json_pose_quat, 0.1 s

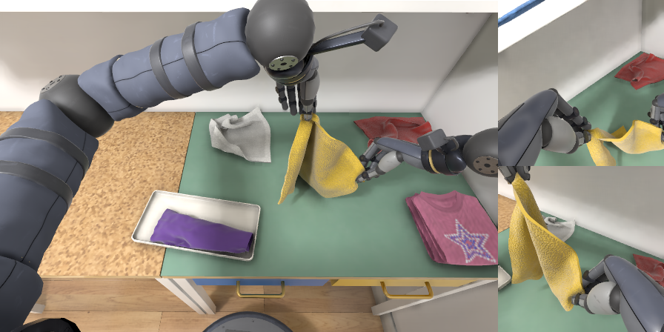R 463 -216 963, -13 43 -89, 97 22 -4, 0, tips 15 41 125, 23 53 126, 4 52 126, -13 47 121, -28 49 109. L 500 -75 1106, 1 -24 -97, -99 9 -4, 0, tips 15 -37 125, 22 -50 125, 4 -50 126, -12 -47 121, -28 -49 109. Base. Head 5 52. Camera 125 6 1401, 61 5 -79, 9 -100 0
{"right": {"position": [0.463, -0.216, 0.963], "rotation": [0.191, -0.611, -0.757, -0.129], "gripper": 0.000, "thumb": [0.015, 0.041, 0.125], "index": [0.023, 0.053, 0.126], "middle": [0.004, 0.052, 0.126], "ring": [-0.013, 0.047, 0.121], "little": [-0.028, 0.049, 0.109]}, "left": {"position": [0.500, -0.075, 1.106], "rotation": [0.078, 0.666, -0.736, 0.095], "gripper": 0.000, "thumb": [0.015, -0.037, 0.125], "index": [0.022, -0.050, 0.125], "middle": [0.004, -0.050, 0.126], "ring": [-0.012, -0.047, 0.121], "little": [-0.028, -0.049, 0.109]}, "base": [0.000, 0.000, 0.000], "head": [0.086, 0.906]}

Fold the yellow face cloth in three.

{"right": {"position": [0.471, -0.228, 0.984], "rotation": [0.176, -0.613, -0.760, -0.126], "thumb": [0.017, 0.066, 0.116], "index": [0.020, 0.039, 0.121], "middle": [0.005, 0.044, 0.123], "ring": [-0.013, 0.048, 0.121]}, "left": {"position": [0.499, -0.068, 1.104], "rotation": [0.081, 0.670, -0.733, 0.092], "thumb": [0.017, -0.062, 0.116], "index": [0.020, -0.037, 0.120], "middle": [0.005, -0.043, 0.122]}}
